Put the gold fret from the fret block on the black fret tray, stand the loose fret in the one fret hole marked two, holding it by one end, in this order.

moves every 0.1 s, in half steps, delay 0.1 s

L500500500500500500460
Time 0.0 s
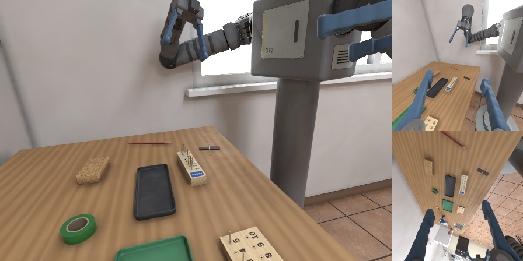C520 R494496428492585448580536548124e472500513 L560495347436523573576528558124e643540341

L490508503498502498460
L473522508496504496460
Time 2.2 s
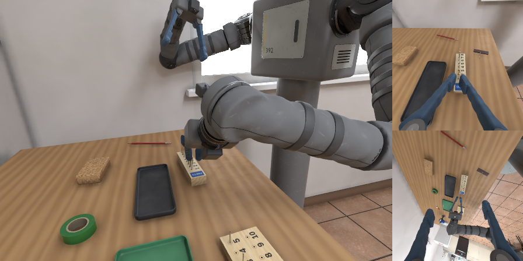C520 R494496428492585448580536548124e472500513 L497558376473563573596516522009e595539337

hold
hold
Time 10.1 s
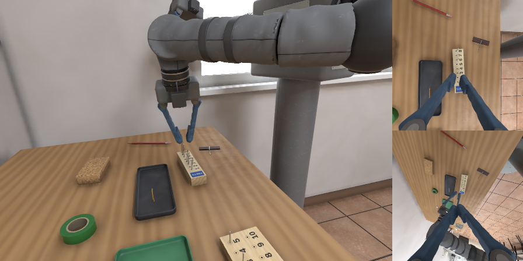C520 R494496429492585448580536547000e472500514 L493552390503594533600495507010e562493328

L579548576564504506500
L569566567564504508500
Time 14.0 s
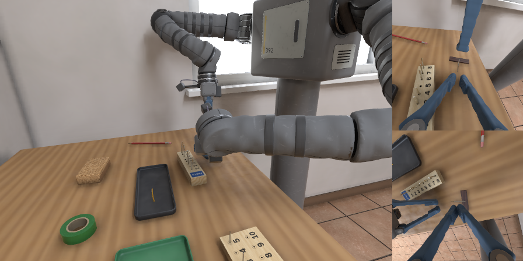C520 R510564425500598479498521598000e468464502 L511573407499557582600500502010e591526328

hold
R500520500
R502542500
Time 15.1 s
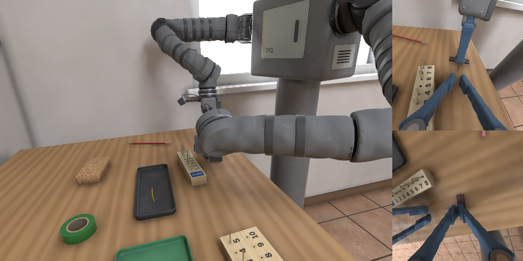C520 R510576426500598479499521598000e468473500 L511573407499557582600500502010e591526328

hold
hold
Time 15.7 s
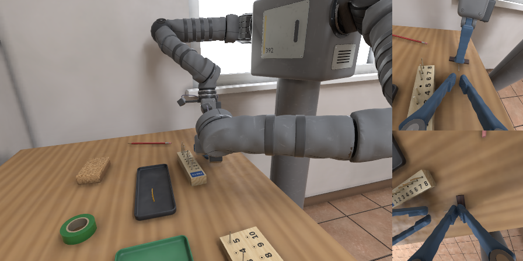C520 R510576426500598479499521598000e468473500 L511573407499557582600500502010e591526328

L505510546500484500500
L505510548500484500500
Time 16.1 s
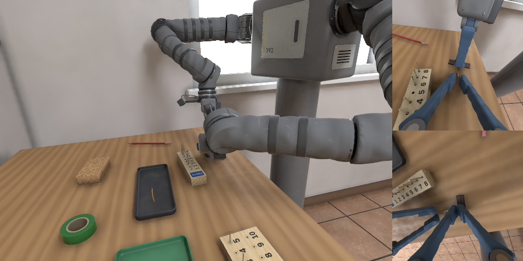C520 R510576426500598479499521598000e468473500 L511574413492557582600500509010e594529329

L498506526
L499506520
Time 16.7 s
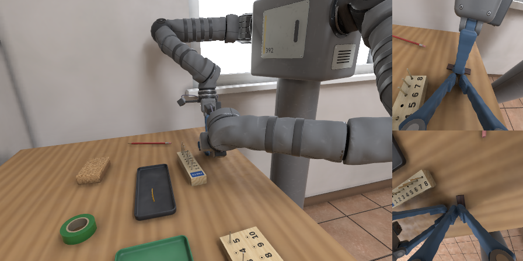C520 R510576426500598479499521598000e468473500 L511575419491557582599500512010e593532331

hold
L500506502500500500495
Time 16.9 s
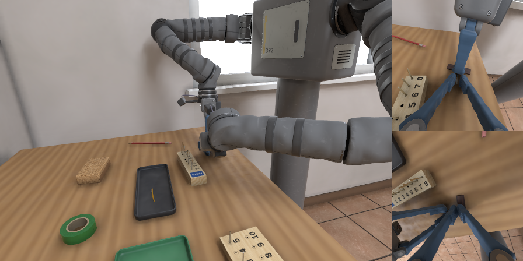C520 R510576426500598479499521598000e468473500 L511575419491557581599500512010e593532331

L500506502500500500495
L500506502500500500495
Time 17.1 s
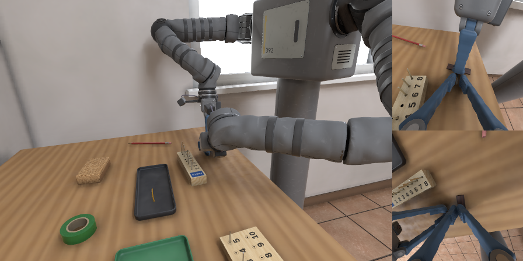C520 R510576426500598479499521598000e468473500 L511575419491557581599500512010e593532331

hold
hold
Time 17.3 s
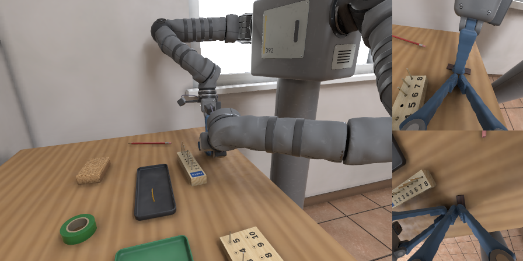C520 R510576426500598479499521598000e468473500 L511576419491557582599500512001e593532331

hold
hold
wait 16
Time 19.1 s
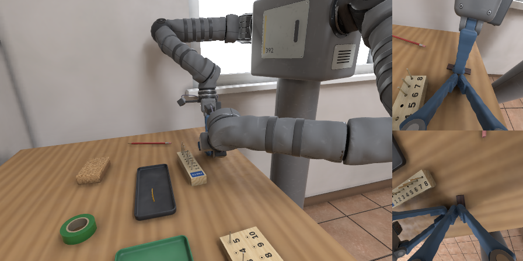C520 R510576426500598479499521598000e468473500 L511576419490557581599500512001e593532331

hold
hold
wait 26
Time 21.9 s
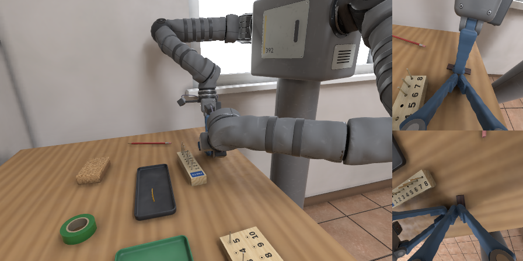C520 R510576426500598479499521598000e468473500 L511576419490557581599500512001e593532331

hold
R500494502
R500484504 L502504500
R499472508506500500500 L502500494
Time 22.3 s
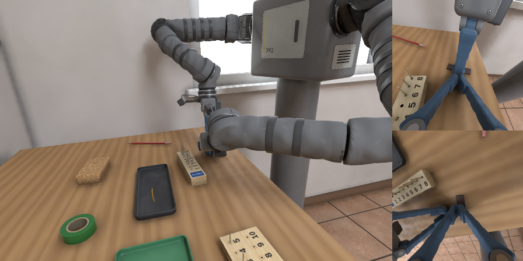C520 R510576426500598479499521598000e468473500 L511576419490557582599500512001e593532331

R499462512512500499500 L503494488500498498500e506500498
R499450520520500499500 L503486484497496486500e494492496
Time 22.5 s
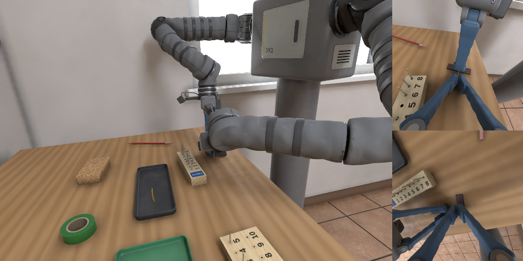C520 R510573427500598481499519598000e468472501 L511576419491557581599500512001e593532331

R500440530524500500500 L501474486494492472500
R499434538528500500500 L497458484489484451500
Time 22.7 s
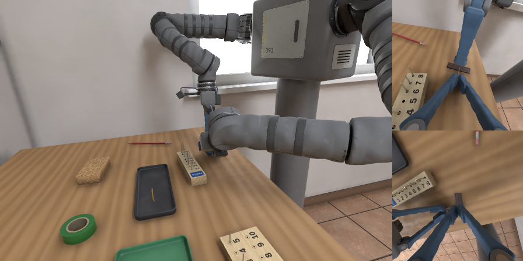C520 R510569429500599487499513599000e468467500 L512574417492558581599496513001e594532331

R499436542528500500500 L495446480485478435500
R501448538524500500500 L490438473477472422500
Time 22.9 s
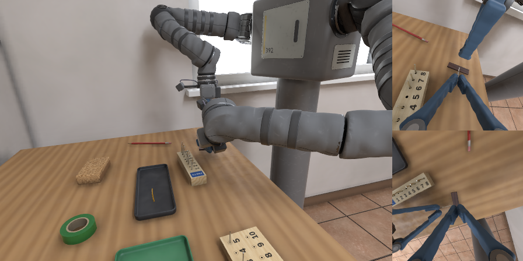C520 R510563432500600495499505600000e469461498 L511571416497562579596481519001e591529330

R502464530518500501500 L484438469472468418500
R501480518512500501500 L481438463468464420500
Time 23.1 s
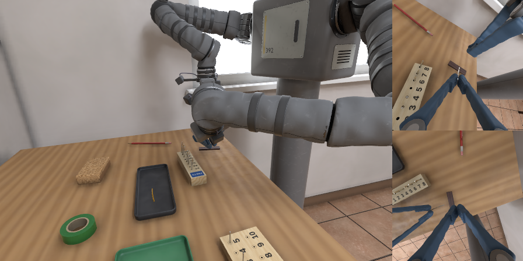C520 R510558435500600501499499600000e470456498 L510565413506567574587461529001e584524329

L477442458463462421500
L473446452459462423500
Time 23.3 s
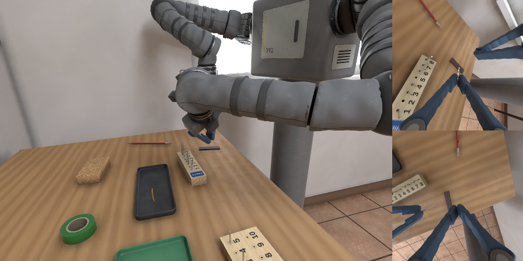C520 R510557437500600505499495600000e470454497 L509560410515572568572445543001e576518329

L469450450455460425500
L466456447451458430500
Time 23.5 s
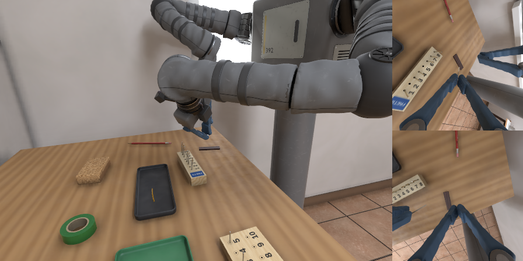C520 R510557437500600505499495600000e471454497 L506555406524575561552436557001e568510330

L464462445447458434500
L460472441442458438500
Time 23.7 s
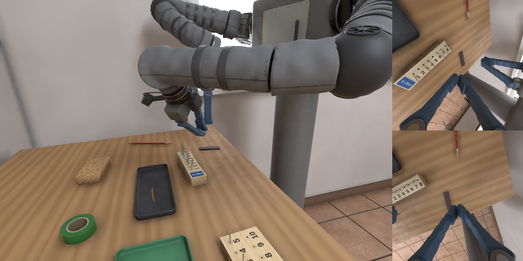C520 R510557437500600506499494600000e471453497 L503551401533578554530438572001e560503332

L458482439440458442500
L458500441436456445500
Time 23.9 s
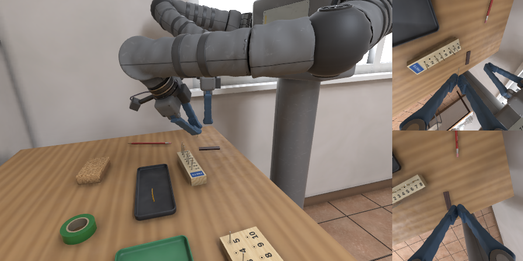C520 R510557437500600506499494600000e471453496 L499549396542579545508448585001e552495337

L460518445433456449500
L469536458435460457500
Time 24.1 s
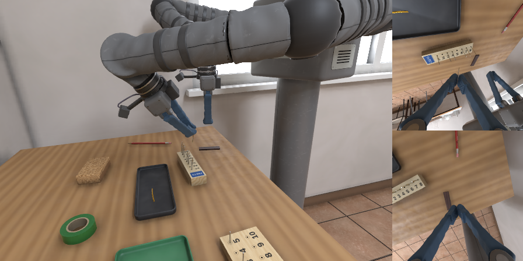C520 R510557437500600506499494600000e471453496 L496549391550579536488465593001e545488343

L480544471440466466500
L491542483452476475500
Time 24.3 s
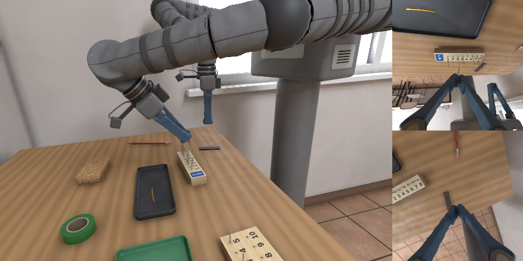C520 R510557437500600506499494600000e471454496 L493552387556578527473486595001e538485352

L497536490465484484500
L498530496480492493500
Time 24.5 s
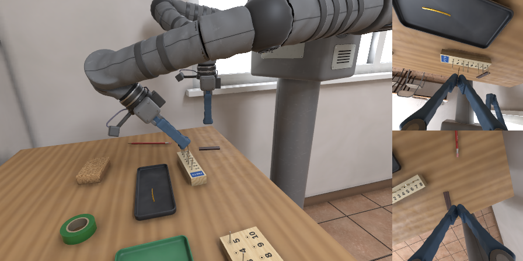C520 R510557437500600506499494600000e471454496 L492556386561577521466502594001e534485360

L500528498490498497500
L500522500
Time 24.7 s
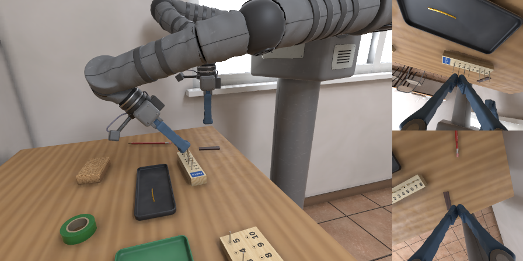C520 R510557437500600505499495600000e471454497 L492558385562577518463508593001e532486364

L500516500
L500510500
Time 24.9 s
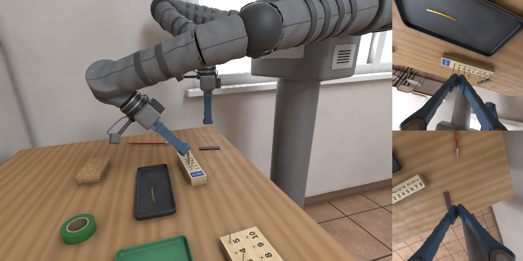C520 R510557437500600505499495600000e471454497 L492560385562577517464509593001e532488365

hold
hold
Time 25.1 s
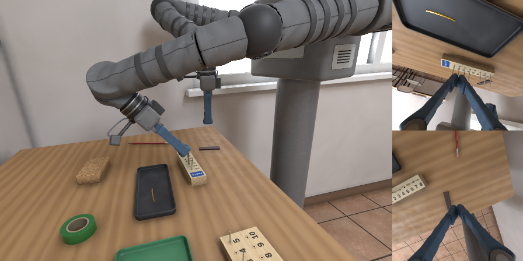C520 R510557437500600505499495600000e471454497 L492561385562577517464509593001e532488366

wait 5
L500502500
L502504500
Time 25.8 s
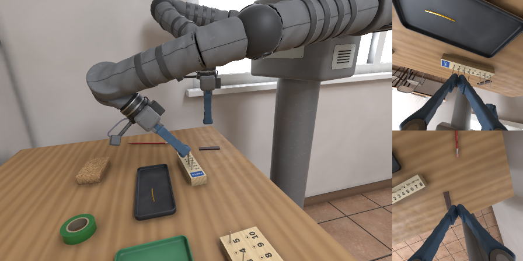C520 R510557437500600505499495600000e471454497 L492561386562577517464509593001e532488366

L502508500
L500510500
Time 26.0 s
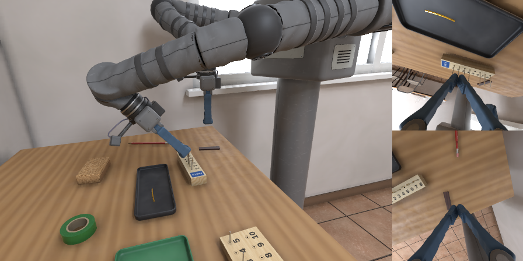C520 R510557437500600505499495600000e471454497 L492561386562577517464509593001e532488366

L500512500
L500512500
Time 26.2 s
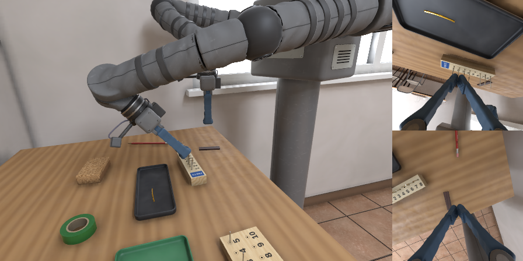C520 R510557437500600505499495600000e471454497 L492562385562577517464509593001e532489366

L500512500
L500510500
